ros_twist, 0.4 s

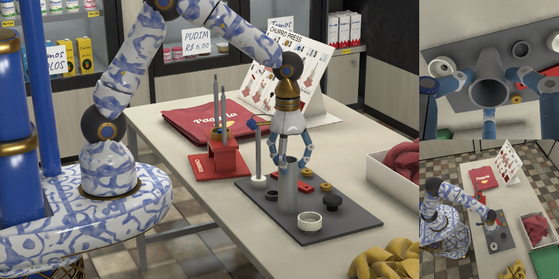R 474 -177 138, 0 -1 -100, 67 74 0, 48, tips 0 -31 147, 28 16 146, -28 16 147. Camera -276 -1585 851, 33 87 -37, 93 -37 -4

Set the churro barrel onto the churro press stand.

twist: {linear: {x: 0.000, y: 0.000, z: 0.000}, angular: {x: 0.00, y: 0.00, z: 0.00}}
gripper: {position: 0.028}
thumb: {thumb_x: 0.000, thumb_y: 0.040, thumb_z: -0.016}
index: {index_x: -0.050, index_y: -0.030, index_z: -0.022}
middle: {middle_x: 0.051, middle_y: -0.031, middle_z: -0.023}
